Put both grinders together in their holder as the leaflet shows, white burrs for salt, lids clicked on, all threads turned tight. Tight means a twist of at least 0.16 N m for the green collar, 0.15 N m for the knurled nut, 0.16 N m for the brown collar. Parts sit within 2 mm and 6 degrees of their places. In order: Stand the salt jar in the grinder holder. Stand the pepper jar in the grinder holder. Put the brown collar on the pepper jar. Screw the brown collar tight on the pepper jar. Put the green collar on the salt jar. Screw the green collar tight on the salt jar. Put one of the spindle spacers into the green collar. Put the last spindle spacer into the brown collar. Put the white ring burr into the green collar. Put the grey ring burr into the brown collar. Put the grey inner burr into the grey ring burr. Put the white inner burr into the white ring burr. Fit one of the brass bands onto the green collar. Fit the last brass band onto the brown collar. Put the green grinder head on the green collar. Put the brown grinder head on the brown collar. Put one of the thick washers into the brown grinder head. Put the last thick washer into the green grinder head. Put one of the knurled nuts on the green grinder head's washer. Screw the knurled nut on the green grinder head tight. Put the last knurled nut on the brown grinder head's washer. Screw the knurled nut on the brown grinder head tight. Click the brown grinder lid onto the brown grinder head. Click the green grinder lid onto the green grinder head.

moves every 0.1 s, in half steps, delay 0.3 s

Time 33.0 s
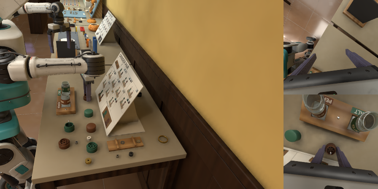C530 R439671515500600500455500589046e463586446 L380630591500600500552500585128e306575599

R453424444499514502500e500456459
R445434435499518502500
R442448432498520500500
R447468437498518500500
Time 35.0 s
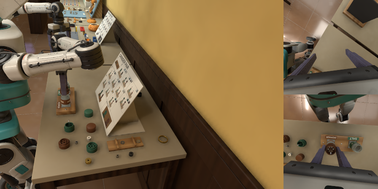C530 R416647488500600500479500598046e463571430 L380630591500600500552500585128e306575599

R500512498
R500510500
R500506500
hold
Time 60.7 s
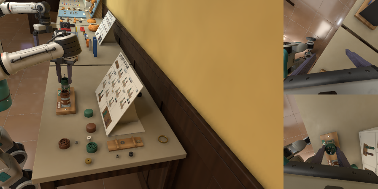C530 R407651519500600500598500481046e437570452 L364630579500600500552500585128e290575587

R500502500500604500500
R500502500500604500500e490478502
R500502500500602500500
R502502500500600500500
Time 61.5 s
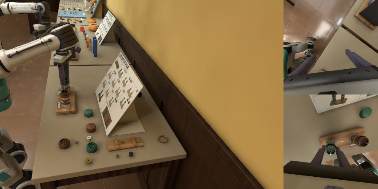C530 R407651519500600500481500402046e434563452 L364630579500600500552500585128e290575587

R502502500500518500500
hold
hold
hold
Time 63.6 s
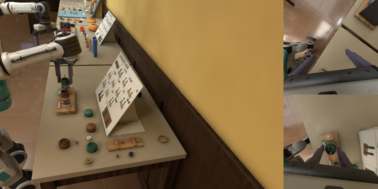C530 R407651519500600500600500501056e437571452 L364630579500600500552500585128e290575587

R500500500500386500500
R500500500500386500500
R500500500500386500500
R500500500500386500500
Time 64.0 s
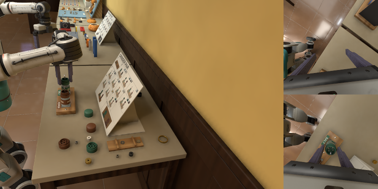C530 R407651519500600500563500578056e438574451 L364630579500600500552500585128e290575587

R500500500500386500500
R500500500500386500500
R500500500500386498500e499500502
R500500500500392498500
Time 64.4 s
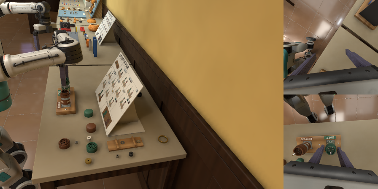C530 R407651519500600500480500598056e439577451 L364630579500600500552500585128e290575587

R498498500500406500483
R500500500500442500500
R502500500500478500500
hold
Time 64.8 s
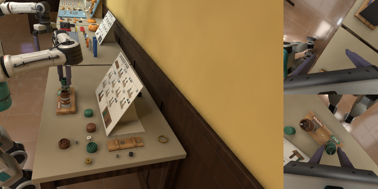C530 R407651519500600500414500551056e439579451 L364630579500600500552500585128e290575587

hold
hold
hold
R500500500500540500500
R500500500500580500500
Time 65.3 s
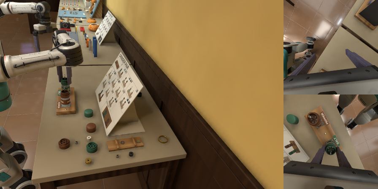C530 R407651519500600500406500534046e439580451 L364630579500600500552500585128e290575587

R500500500500600500500
R500500500500610500500
R500500500500614500500
R500500500500616500500e496482501
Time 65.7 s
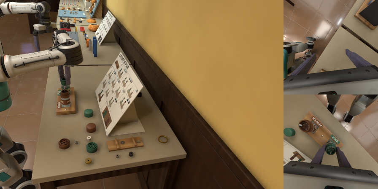C530 R407651519500600500427500568046e439579451 L364630579500600500552500585128e290575587

R500500500500616500500
R500500500500614500500
R500500500500614502500
R500500500500616502500
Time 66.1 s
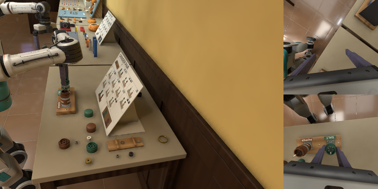C530 R407651519500600500506500600046e438577451 L364630579500600500552500585128e290575587

R500500500500616500500
R498500500500614500500
R498500500500614500500e494480501
R500500500500616500500
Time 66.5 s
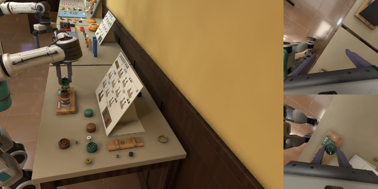C530 R407651519500600500581500558046e438575451 L364630579500600500552500585128e290575587

R500500502500616500500
R500500502500614500500
R500500500502614500500
R500502500502616500500
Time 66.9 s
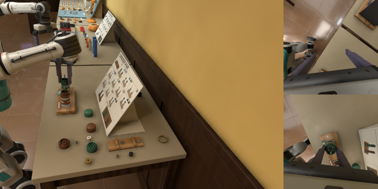C530 R407652519500600500596500474046e437571452 L364630579500600500552500585128e290575587

R500502502500616500500
R500502502500614500500e487472505
R500500502500614500500
R500500502500614500500
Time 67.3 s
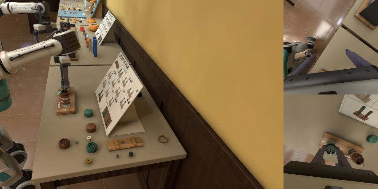C530 R407652519500600500540500409046e436568452 L364630579500600500552500585128e290575587

R500500502500608500500
R500500500500594500510
R500500500501558498500
R500500500500522500500
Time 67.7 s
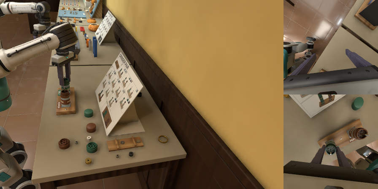C530 R407652519500600499456499410046e433562453 L364630579500600500552500585128e290575587

R500500502500504500500
hold
hold
R500500498
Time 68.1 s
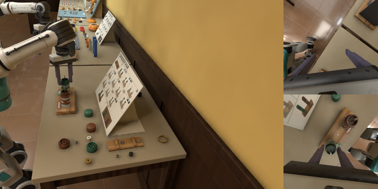C530 R407652519500600500427500432056e432560453 L364630579500600500552500585128e290575587

hold
hold
hold
R500500500500462500500
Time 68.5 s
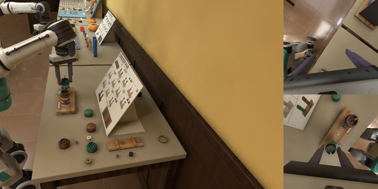C530 R407652519500600500427500432056e432560453 L364630579500600500552500585128e290575587

R500500500500422500500
R500500500500402500500
R500500500500394500500
R500502500500390500500
R500500500500390500500
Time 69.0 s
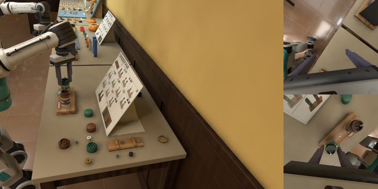C530 R407652519500600500450500413056e433561453 L364630579500600500552500585128e290575587

R502500500500390500500
R500500500500390500500
R500500500500390500500
R500500500500388500500
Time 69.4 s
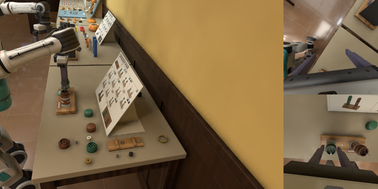C530 R407652519500600500531500405056e435567452 L364630579500600500552500585128e290575587

R500502500500388500500e504510499
R500500500500390500500
R500500500500390500500
R500500500500390500500
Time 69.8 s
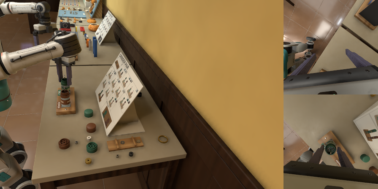C530 R407652519500600500592500461056e437571452 L364630579500600500552500585128e290575587

R500500500500390500500
R500500500500390500500
R500500500500390500500
R500502500500388500500
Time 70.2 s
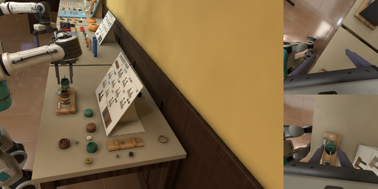C530 R407652519500600500590500544056e438574452 L364630579500600500552500585128e290575587

R500500500500388500500e500508502
R500500500500390500500
R500500500500390500500
R500500500500390500500
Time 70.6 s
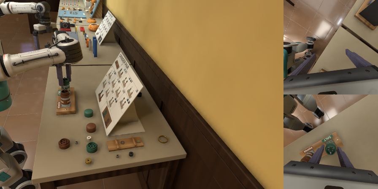C530 R407652519500600500526500597056e438577451 L364630579500600500552500585128e290575587

R500500500500396500500
R500500500500410500483
R500500500500444498500
R500500500500478498500
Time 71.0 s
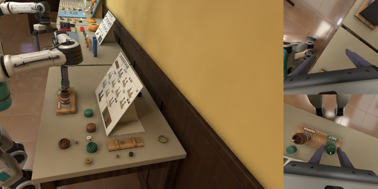C530 R407652519500600500444499583056e439579451 L364630579500600500552500585128e290575587

hold
hold
hold
hold
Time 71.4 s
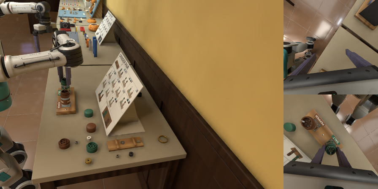C530 R407652519500600500414500550046e439580451 L364630579500600500552500585128e290575587

R500500500500540500500e498490500
R500500500500580500500
R500500500500598500500
R500500500500606500500
R500500500500612500500
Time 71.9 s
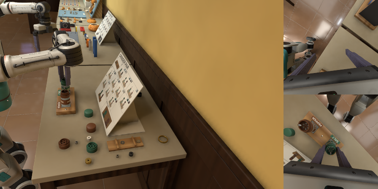C530 R407652519500600500426500568046e439580451 L364630579500600500552500585128e290575587

R500500502500614500500e498488500
R500500502500612500500
R500500500502612500500
R500502500502614500500e499486496
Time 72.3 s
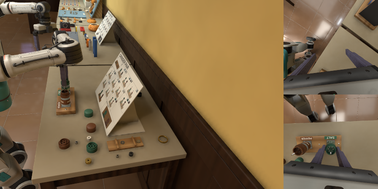C530 R407652519500600500500500600046e438578452 L364630579500600500552500585128e290575587

R500500502502614501500
R500500502500612500500
R500500502500612500500
R500502500502612500500
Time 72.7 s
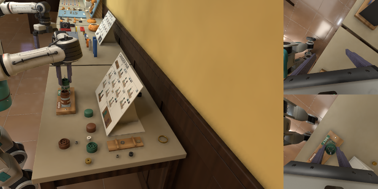C530 R407652519500600500576500565046e438575452 L364630579500600500552500585128e290575587

R500502500502612500500e496480499
R500502500500614500500
R500502502500614500500
R500502500500612500500
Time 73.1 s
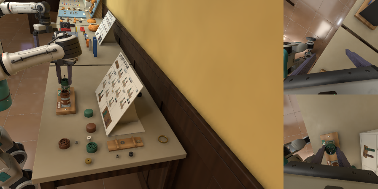C530 R407652519500600500599500484046e437573452 L364630579500600500552500585128e290575587

R500502500500612500500
R500502500500606500500
R500500500500596500500
R500500500500580500500e490480502
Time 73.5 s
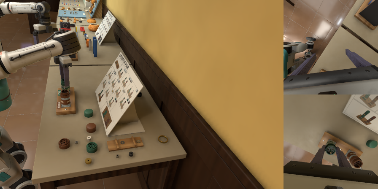C530 R407653519500600500551500414046e436569452 L364630579500600500552500585128e290574587

R500500502500564500500
R500500502500558500500
R500500500500560500500
R500500500500560500500
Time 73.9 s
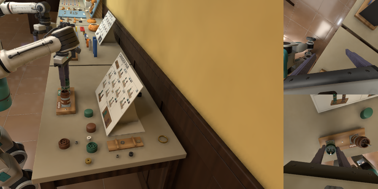C530 R407653519500600500486500401046e434565452 L364630579500600500552500585128e290575587

R500500500500556500500
R500500500500536500500
hold
hold
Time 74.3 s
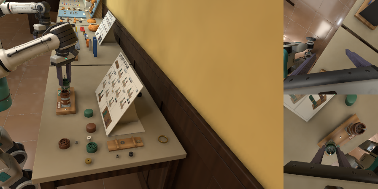C530 R407653519500600500446500416047e433563453 L364630579500600500552500585128e290575587

R500500500500502500510
hold
hold
hold
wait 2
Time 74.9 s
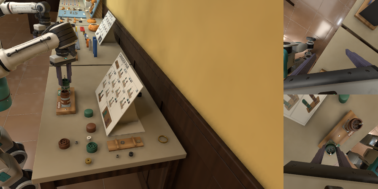C530 R407653519500600500438500422046e433562453 L364630579500600500552500585128e290575587

hold
R500490500
R500476500
R500458502
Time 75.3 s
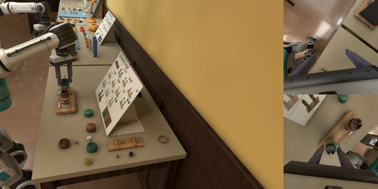C530 R407653519500600500437500422057e433562453 L364630579500600500552500585128e290575587

R503446497
R511448487
R522460472500498500500
R542482446500496500500
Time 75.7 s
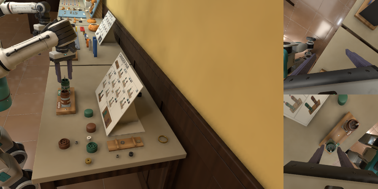C530 R407646519500600500437500422057e432559452 L364630579500600500552500585128e290575587

R561504423500494500472
R572516408500494500500
R577522403498494500500
R577524403498492500500
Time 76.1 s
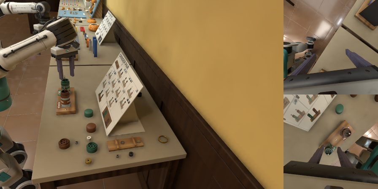C530 R414639510500600500439500421057e435556443 L364630579500600499552500585128e290575587

R576526401498492500500e515522395
R576524401498494500500
R577524403500494498500
R577524403498492499500
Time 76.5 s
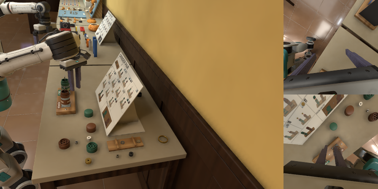C530 R431644489500600501444500417029e443560419 L364630579500600499552500585128e290575587

R577524403498492499500
R579524402498494499500
R578524400498494500500e475528424
R577524403500494500500
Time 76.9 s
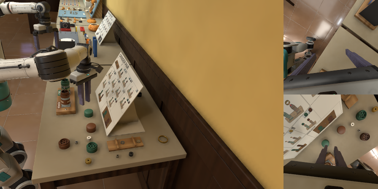C530 R448649467500600500448500414029e443567396 L364630579500600499552500585128e290575587

R577524405500494498500e474542438
R579524402498494499500
R578524400498492499500
R577522403500492498500
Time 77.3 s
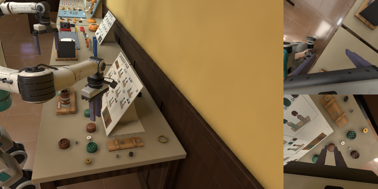C530 R466655445499600501452501412029e438575378 L364630579500600500552500585128e290575587

R577522405500494498500
R569526415498494499500
R559528430498494499500
R540524455
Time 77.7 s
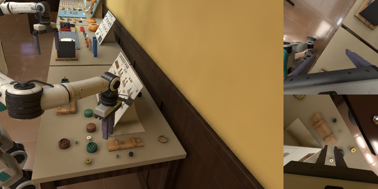C530 R483660423499600501457500410029e433582369 L364630579500600500552500585128e290575587

R521518476
R508510492
R502502500500500498500
hold
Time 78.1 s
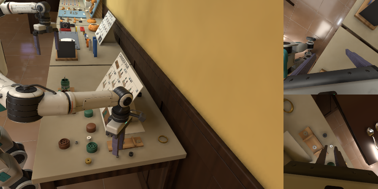C530 R494666409499600500460500408029e433584368 L364630579500600500552500585128e290575587

hold
hold
hold
hold
R500500502
